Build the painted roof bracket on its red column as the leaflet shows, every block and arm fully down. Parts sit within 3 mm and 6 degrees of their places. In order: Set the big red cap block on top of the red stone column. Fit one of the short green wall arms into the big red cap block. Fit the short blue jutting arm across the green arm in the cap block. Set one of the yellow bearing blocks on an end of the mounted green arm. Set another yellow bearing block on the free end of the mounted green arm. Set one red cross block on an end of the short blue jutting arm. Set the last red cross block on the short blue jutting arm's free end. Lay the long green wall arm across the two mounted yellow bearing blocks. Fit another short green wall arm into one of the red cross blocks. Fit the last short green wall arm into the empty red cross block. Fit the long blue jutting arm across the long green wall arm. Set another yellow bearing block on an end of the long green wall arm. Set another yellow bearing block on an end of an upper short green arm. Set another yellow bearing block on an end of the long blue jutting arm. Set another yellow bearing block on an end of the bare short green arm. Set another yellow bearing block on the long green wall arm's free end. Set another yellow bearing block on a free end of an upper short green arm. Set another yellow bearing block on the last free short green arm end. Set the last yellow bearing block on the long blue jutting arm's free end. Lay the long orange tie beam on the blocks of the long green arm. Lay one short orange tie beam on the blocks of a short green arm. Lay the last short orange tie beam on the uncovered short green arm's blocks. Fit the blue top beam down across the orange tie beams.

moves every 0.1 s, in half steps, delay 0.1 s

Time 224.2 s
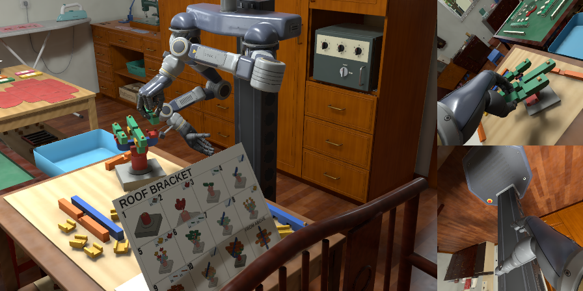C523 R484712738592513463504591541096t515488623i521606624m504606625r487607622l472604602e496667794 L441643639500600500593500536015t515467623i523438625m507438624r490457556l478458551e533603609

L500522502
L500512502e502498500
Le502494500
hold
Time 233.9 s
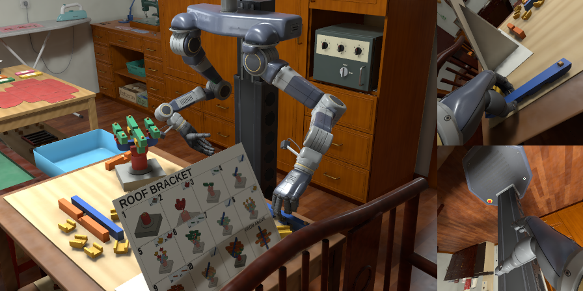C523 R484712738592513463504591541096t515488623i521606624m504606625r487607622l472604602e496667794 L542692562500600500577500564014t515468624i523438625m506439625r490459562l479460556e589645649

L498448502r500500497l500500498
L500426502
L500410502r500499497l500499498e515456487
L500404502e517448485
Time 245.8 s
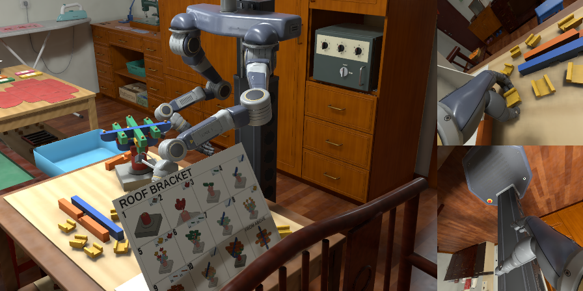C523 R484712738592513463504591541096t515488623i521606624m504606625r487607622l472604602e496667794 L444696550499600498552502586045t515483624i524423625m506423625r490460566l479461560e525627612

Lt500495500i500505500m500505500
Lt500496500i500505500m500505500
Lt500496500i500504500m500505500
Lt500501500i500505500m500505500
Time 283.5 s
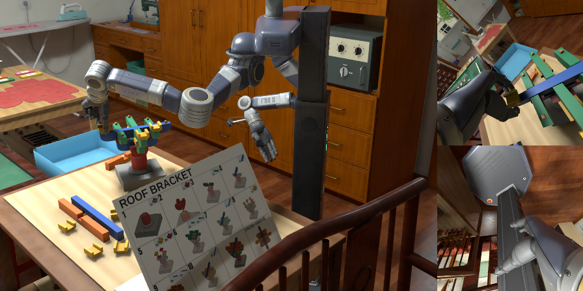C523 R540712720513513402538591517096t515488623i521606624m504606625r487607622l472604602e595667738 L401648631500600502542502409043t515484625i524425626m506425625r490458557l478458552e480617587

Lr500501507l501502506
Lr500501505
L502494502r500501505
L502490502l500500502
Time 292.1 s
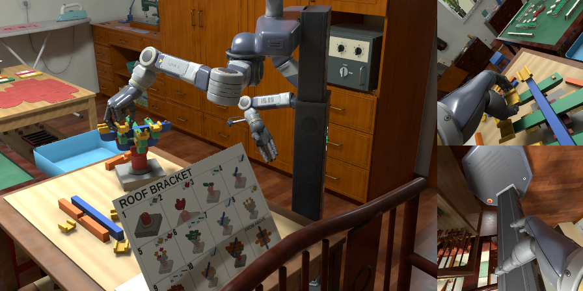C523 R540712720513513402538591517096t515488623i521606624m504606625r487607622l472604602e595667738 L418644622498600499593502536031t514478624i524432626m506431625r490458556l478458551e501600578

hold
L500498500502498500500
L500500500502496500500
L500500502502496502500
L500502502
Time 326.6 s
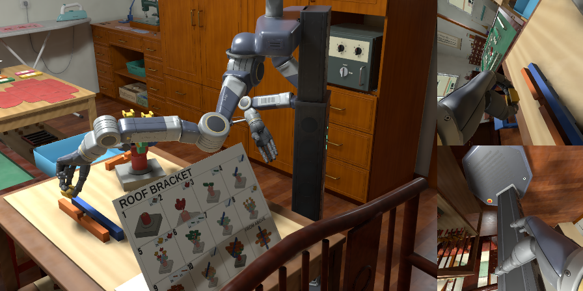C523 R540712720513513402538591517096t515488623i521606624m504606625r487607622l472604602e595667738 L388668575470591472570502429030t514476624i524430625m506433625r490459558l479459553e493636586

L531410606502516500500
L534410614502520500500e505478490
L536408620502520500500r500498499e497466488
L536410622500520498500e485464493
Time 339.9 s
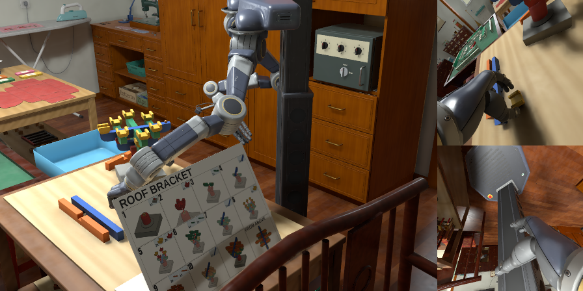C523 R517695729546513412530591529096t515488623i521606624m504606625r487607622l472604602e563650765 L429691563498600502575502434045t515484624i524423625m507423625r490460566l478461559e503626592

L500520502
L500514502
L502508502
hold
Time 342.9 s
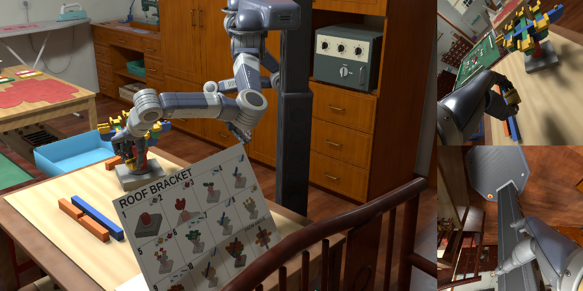C523 R517695729546513412530591529096t515488623i521606624m504606625r487607622l472604602e563650765 L433653581498600501568502426031t515477624i524431625m506431625r490458556l478458551e518620587

L530416618502518500500e512490495
L530422622502518500500e502488496
L530438622502520500500e494490496
L530454622502520500500e484496499
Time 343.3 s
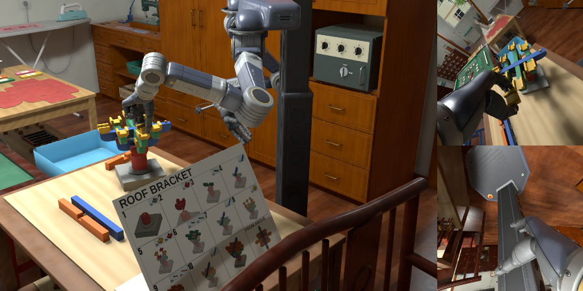C523 R517695729546513412530591529096t515488623i521606624m504606625r487607622l472604602e563650765 L440634609498600501556501417031t514477624i524431625m506431625r490457556l478458551e521617586

L530470618502518498500e482500499
L527486608502516500500e482500501
L522496595502516500500
L520498581502514500500
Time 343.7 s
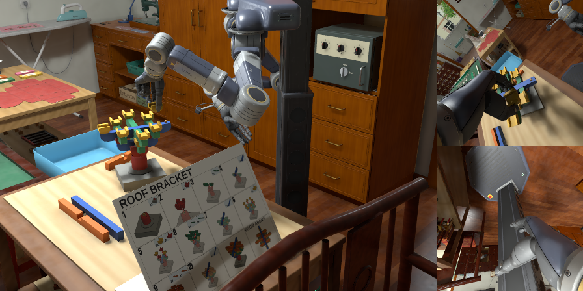C523 R517695729546513412530591529096t515488623i521606624m504606625r487607622l472604602e563650765 L446629631499600501546501411031t514477624i524431625m506431625r490457556l478458551e518617585

L517500567502510500500
L514502553502508500500
L511508539502506500500
L508520526500504500500e500510504
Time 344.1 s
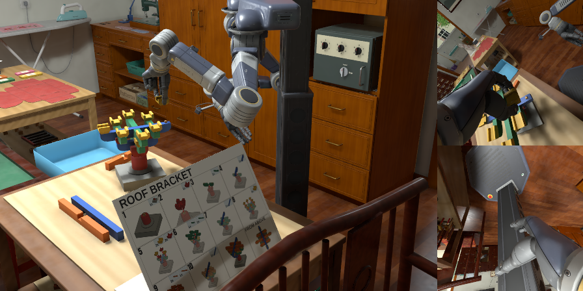C523 R517695729546513412530591529096t515488623i521606624m504606625r487607622l472604602e563650765 L449629647499600502537502407031t514477624i524431625m506431625r490457556l478458551e512618587

L505532514500502500500e510516505
L502542504e517526509
L502544502
L502540502
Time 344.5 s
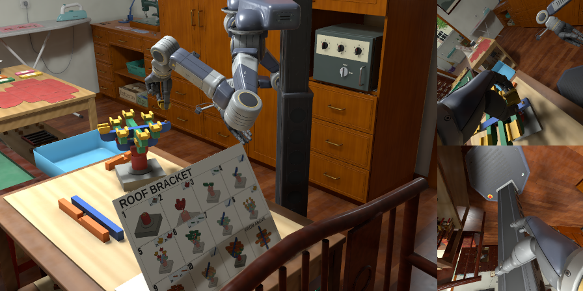C523 R517695729546513412530591529096t515488623i521606624m504606625r487607622l472604602e563650765 L450636649499600502536502407031t514477624i524431625m506431625r490457556l478458551e514622588

L502532502
L502520500t502486497m500507497
L502510502
hold
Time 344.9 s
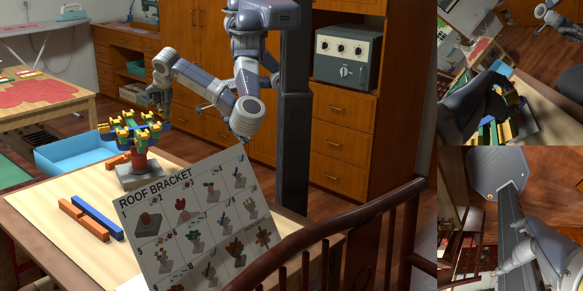C523 R517695729546513412530591529096t515488623i521606624m504606625r487607622l472604602e563650765 L450643649499600502536502407031t514477624i524431625m506431625r490457556l478458551e517627590

hold
hold
L502500502500500502500
L502504504500500504500
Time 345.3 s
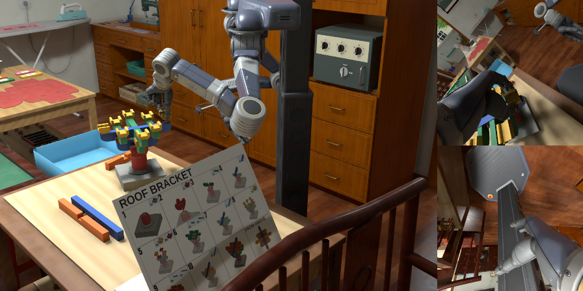C523 R517695729546513412530591529096t515488623i521606624m504606625r487607622l472604602e563650765 L450644649499600502536502407031t515477624i524431625m506431625r490457556l478458551e517627590

L502508504
L502512502
L502512500
L500510500
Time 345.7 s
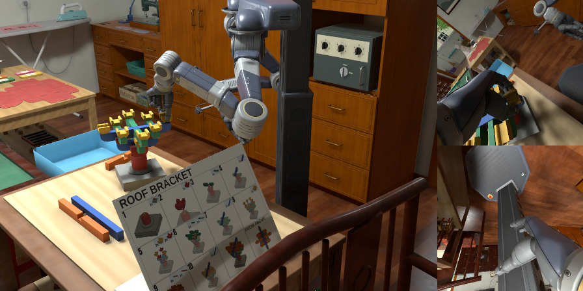C523 R517695729546513412530591529096t515488623i521606624m504606625r487607622l472604602e563650765 L450646649498600502536503407031t515477624i524431625m506431625r490457556l478458551e519629591

L500506502
L502504502
hold
hold
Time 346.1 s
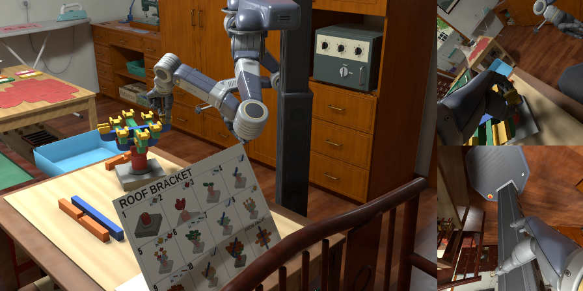C523 R517695729546513412530591529096t515488623i521606624m504606625r487607622l472604602e563650765 L450648649498600502536503407031t515477624i524431625m506431625r490457556l478458551e519630592

hold
Lt501493499i499504499m500503499
Lt500499500i500501500m500501500
Lt500502500i500498500m500499500
Lt500502500i500497500m500497500
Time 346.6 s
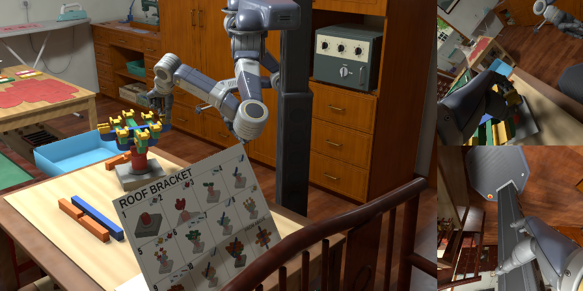C523 R517695729546513412530591529096t515488623i521606624m504606625r487607622l472604602e563650765 L450648649498600502536503407033t515478624i523430625m507430625r490457556l478458551e519630592

Lt500503500i500496500m500496500
Lt500504500i500495500m500494500r500501502l500501501
Li500496500r501504503l501503503
Li500497500r500501505l500501504
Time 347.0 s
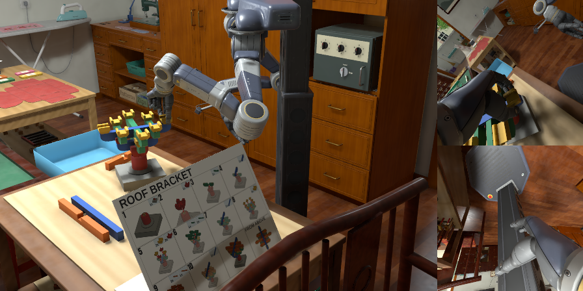C523 R517695729546513412530591529096t515488623i521606624m504606625r487607622l472604602e563650765 L450648649498600502536503407043t515482624i524425625m507424625r490458557l478459552e519630592

Lr500501504l500501503
Lr500500507l500499504
L502496502r500501505l501501505
L502490502r500500504l501501504
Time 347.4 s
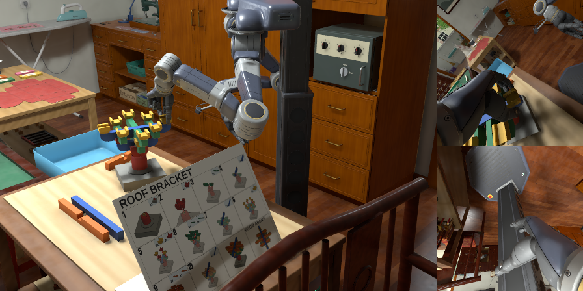C523 R517695729546513412530591529096t515488623i521606624m504606625r487607622l472604602e563650765 L450647649498600502536503407045t515483624i524424625m507423625r490460564l478460557e519630592

L500482500500498500500
L498472498500496500500r500500501e493480488
L491462491500490500500
L483454479500484500500
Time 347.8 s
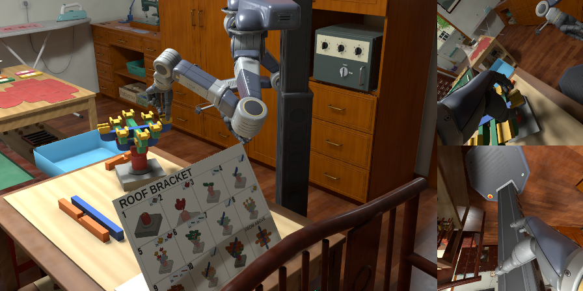C523 R517695729546513412530591529096t515488623i521606624m504606625r487607622l472604602e563650765 L449642648498600502540503408045t515483624i524424625m507423625r490460566l479461559e518626590

L476454470500476500500
L467462460500470500500
L458472449500462500500
L450484439500454500500e503476490
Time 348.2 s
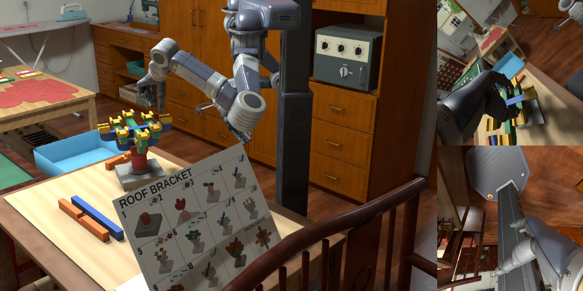C523 R517695729546513412530591529096t515488623i521606624m504606625r487607622l472604602e563650765 L442633639498600502559503420045t515483624i524424625m507423625r490460566l479461559e516621587

L441494428498446500500
L434504418498440500500
L428518413500434500500
L426534411500432500500e490498501
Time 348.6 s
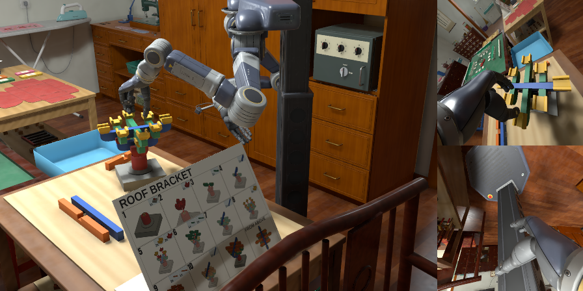C523 R517695729546513412530591529096t515488623i521606624m504606625r487607622l472604602e563650765 L429634624498600501585502448045t515483624i524424625m507423625r490460566l479461559e516618586

L424550409498432500500e484502503
L424564407498430500500e474512508
L426576409500430500500e465518512
L426580411500432500500
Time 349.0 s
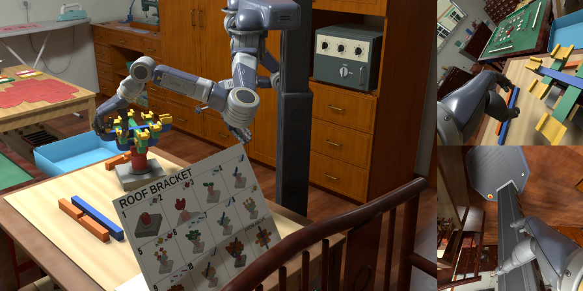C523 R517695729546513412530591529096t515488623i521606624m504606625r487607622l472604602e563650765 L410648601499600501600501504045t515483624i524424625m507423625r490460566l479461559e510619587

L430582415498436500500
L437584422498442500500
L443582434498448500500
L452580445498456500500e444510526
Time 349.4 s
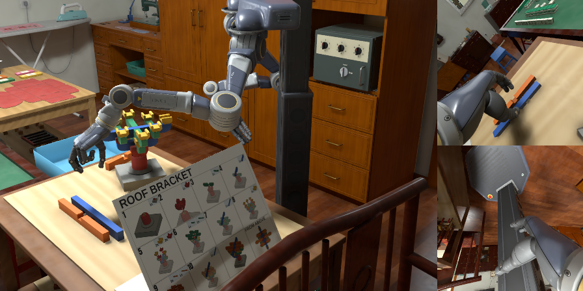C523 R517695729546513412530591529096t515488623i521606624m504606625r487607622l472604602e563650765 L395666583500600501588499547045t515483624i524424625m507423625r490460566l479461559e497623593

L463572454498464500500e450506525
L471558464498470500500e454504525
L478542475498478502500
L487528485498488502500
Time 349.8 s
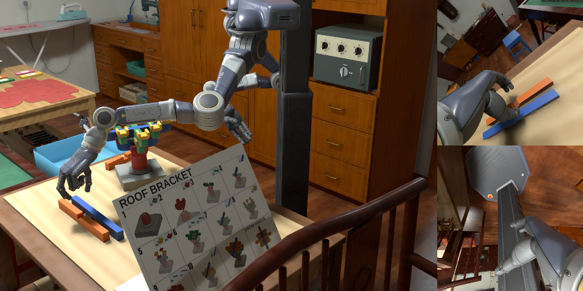C523 R517695729546513412530591529096t515488623i521606624m504606625r487607622l472604602e563650765 L388679574500600501576500565045t515483624i524424625m507423625r490460566l479461559e487624598

L496516494498494500500
hold
hold
L502498502
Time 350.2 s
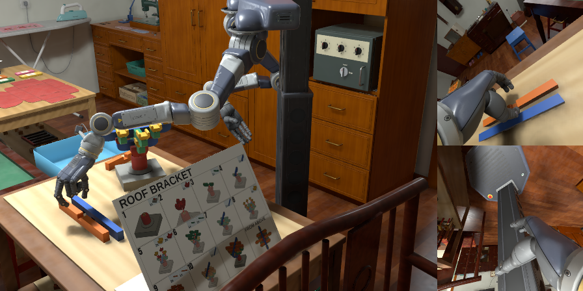C523 R517695729546513412530591529096t515488623i521606624m504606625r487607622l472604602e563650765 L387681573500600500574500567045t515483624i524424625m507423625r490460566l479461559e486624599

hold
L500500502t500491500i500508500m500508500
L500504502t501497500i500501500m500501500
L502510502t501493499i500503500m500503500r500500498l500500499
L504514504t500496500i500505500m500505500r499500500l500500501
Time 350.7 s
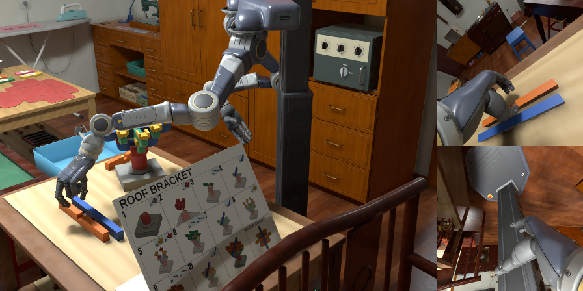C523 R517695729546513412530591529096t515488623i521606624m504606625r487607622l472604602e563650765 L387683573500600500574500567037t515478624i524427625m507426625r490460566l479461559e485624599

L502516504t500497500i500505500m500505500r500500501
L502518504t500498500i500505500m500505500r500500501l500500501
L502518504t500501500i500501500m499500500
L502514502t500495499i500503499m500502499r500500499l501500499
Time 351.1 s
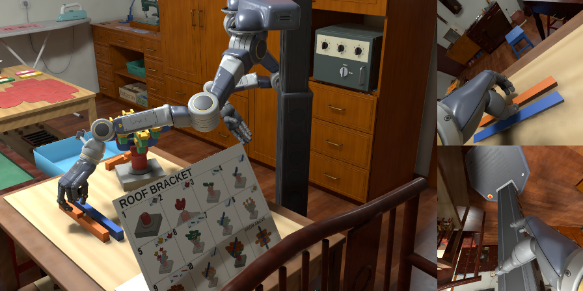C523 R517695729546513412530591529096t515488623i521606624m504606625r487607622l472604602e563650765 L388687573500600500574500567028t515475624i524432625m506432625r490460566l478461560e485626600

L502508502t500498500i500502500m500502500l501500500
L502504502m500502500
Lt500494499i500503500m500504500r500500498l500499498
Lt500499500i500500501m500500501r500500501l500499500
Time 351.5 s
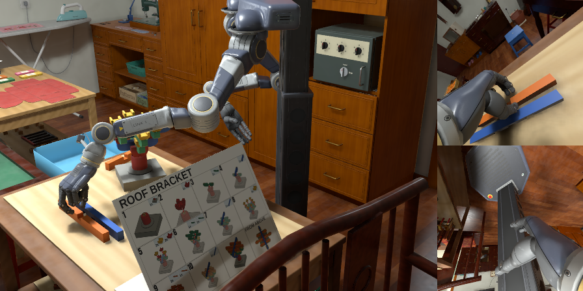C523 R517695729546513412530591529096t515488623i521606624m504606625r487607622l472604602e563650765 L388689573500600500574500567023t515472624i524435625m506434625r490460565l479461559e485627601

L502498502t500495499i500503499m500502499r500500499l500500499
Lt500503501i500498500m500499500r500500501l500501501
Li500499500m500499500
L502500502l500500501
L504504502
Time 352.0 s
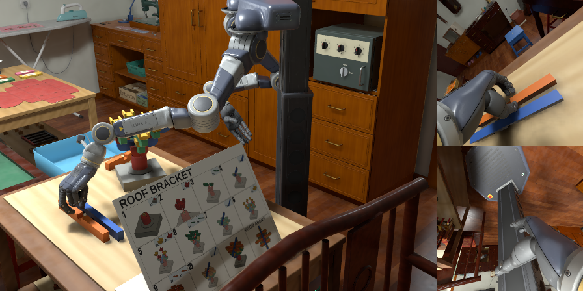C523 R517695729546513412530591529096t515488623i521606624m504606625r487607622l472604602e563650765 L388689573500600500574500567021t515471624i524435625m506435625r490460566l479461559e485627601

L504508502
L502508502
L500508502
L500506502
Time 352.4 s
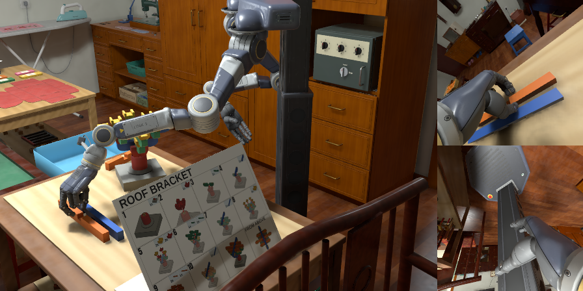C523 R517695729546513412530591529096t515488623i521606624m504606625r487607622l472604602e563650765 L388691573500600500574500567023t515472624i524434626m506434625r490460566l478461560e485628602

L502506502
L502504502
hold
L502500502
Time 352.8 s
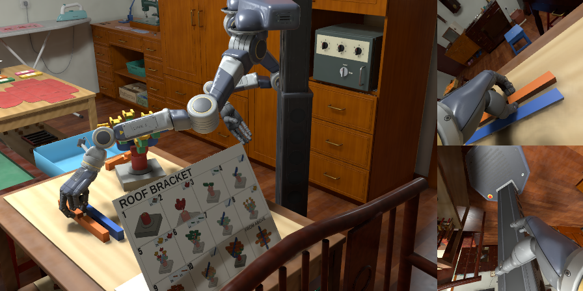C523 R517695729546513412530591529096t515488623i521606624m504606625r487607622l472604602e563650765 L388692573500600500574500567023t515472624i524434626m506434625r490460566l478461560e485628602

L502500502
Lt499501500
hold
hold
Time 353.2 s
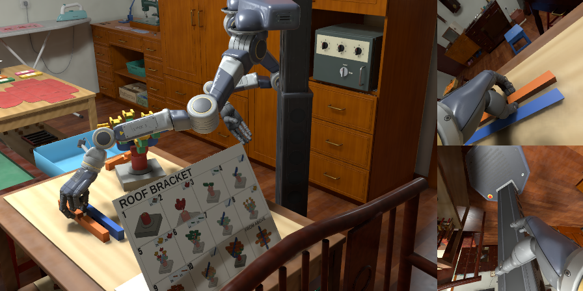C523 R517695729546513412530591529096t515488623i521606624m504606625r487607622l472604602e563650765 L388693573500600500574500567023t515472624i524434626m506434625r490460566l478461560e485628602

Lt500496500i500505500m500505500
hold
Lt500496500i500506500m500505500
Lt500501500i500502500m500501500
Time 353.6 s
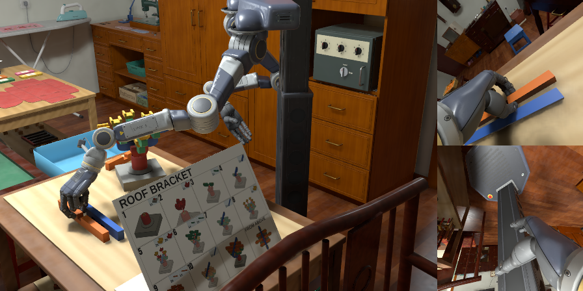C523 R517695729546513412530591529096t515488623i521606624m504606625r487607622l472604602e563650765 L388693573500600500574500567018t515470624i524438626m506438625r490460566l478461560e485628602

Lt501491497i499505498m500504498r500500499l500500499
Lt502481493i498509496m499508496r500500497l501500497
Lt503474490i498512495m499511494
Lt503476491m499511495r500500497
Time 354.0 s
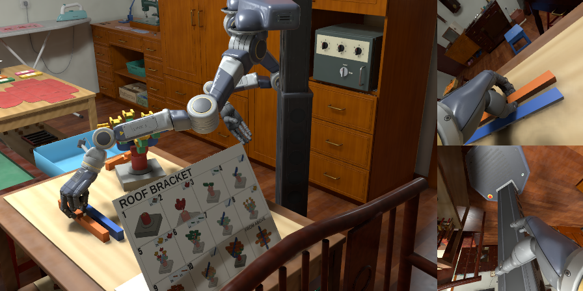C523 R517695729546513412530591529096t515488623i521606624m504606625r487607622l472604602e563650765 L388693573500600500574500567015t515469624i523439625m506439625r490460564l479461558e485628602

L500492502r500500497l501500498
L500484502i498512496l501500498
L502470502r500500497l500500498
L502452502r500500497l500500498
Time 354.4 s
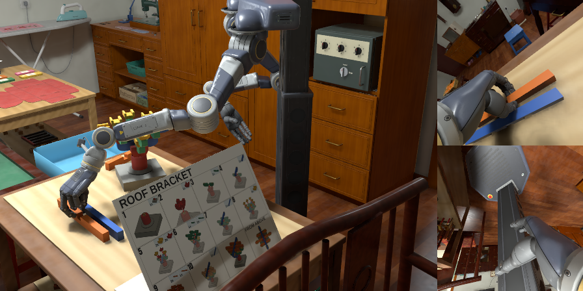C523 R517695729546513412530591529096t515488623i521606624m504606625r487607622l472604602e563650765 L387691573500600500574500567015t515468624i524439625m506439625r490460561l479461556e485628602

L504434504e507476480
L505418508t502477492r500499497l500499498e508470477
L511410517500502500500e512472477
L516406531500504500500e516474477
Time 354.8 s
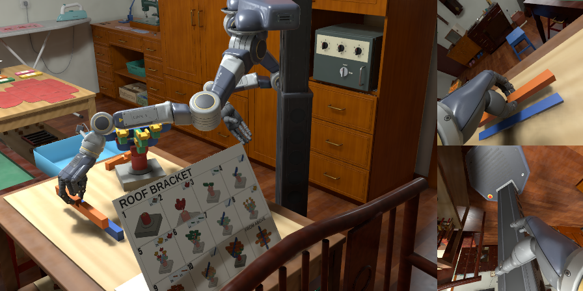C523 R517695729546513412530591529096t515488623i521606624m504606625r487607622l472604602e563650765 L388676574500600500574500567015t515468624i523439625m506439625r490460558l479460553e488622597

L523406543500506500500r500499499l500499499e519476479
L528406556500508500500e517476481
L535406572500510498500e517476481
L542406585502512498500r499499499l500499499e513476483
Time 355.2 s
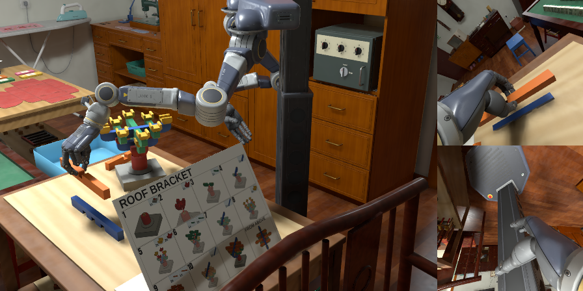C523 R517695729546513412530591529096t515488623i521606624m504606625r487607622l472604602e563650765 L393656584499600499577501564015t515468624i523439625m506439625r490459557l478459552e492617592

L549406597502514500500e511474485
L553406609500516500500e501472490
L558410616500518498500e490470495
L556412620502518498500e476464500
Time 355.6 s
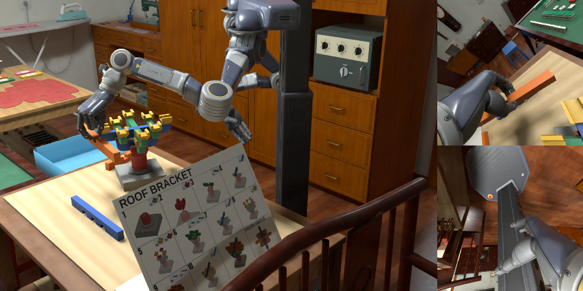C523 R517695729546513412530591529096t515488623i521606624m504606625r487607622l472604602e563650765 L404636606499600499584501555015t515468624i523439625m506439625r490458556l478458551e493612589

L554426617502516498500e468464504
L553444609500516498500e466472508
L547462597500514498500e470468506
L540478584502512498500e478452501
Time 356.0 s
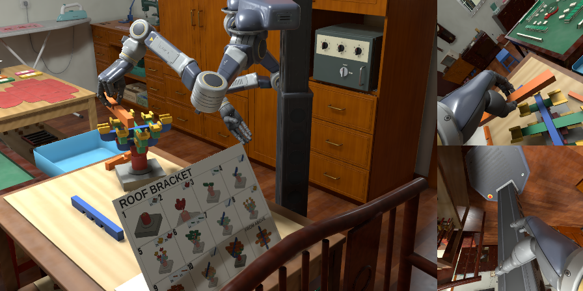C523 R517695729546513412530591529096t515488623i521606624m504606625r487607622l472604602e563650765 L415622630499600499590501544015t515468624i523439625m506439625r490458556l478458551e487604590

L535490570502510498500e488448497
L528498556502508500500e490460501
L521508541502506500500
L514518527
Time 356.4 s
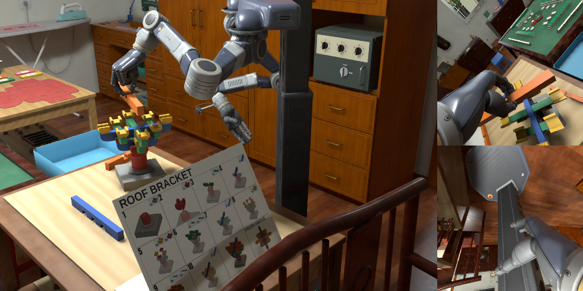C523 R517695729546513412530591529096t515488623i521606624m504606625r487607622l472604602e563650765 L422621643499600500592501538015t515468624i523439625m506439625r490458556l478458551e485597590

L507530516500502500500
L505540508
L502544504
L502542502
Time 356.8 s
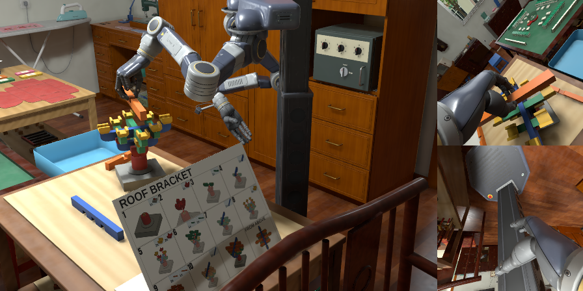C523 R517695729546513412530591529096t515488623i521606624m504606625r487607622l472604602e563650765 L423628646500600500593500537015t515468624i523439625m506439625r490458556l478458551e486602591

L502534500
L502522500e508506497
L502510502
hold
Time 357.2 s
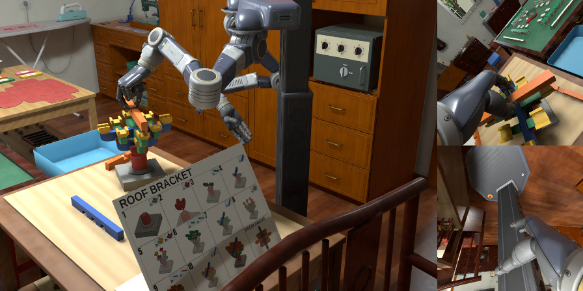C523 R517695729546513412530591529096t515488623i521606624m504606625r487607622l472604602e563650765 L423635646500600500593500537015t515468624i523439625m506439625r490458556l478458551e487604590

hold
hold
L502502502498502500500
L502508502496502498500
L502508502496500498500
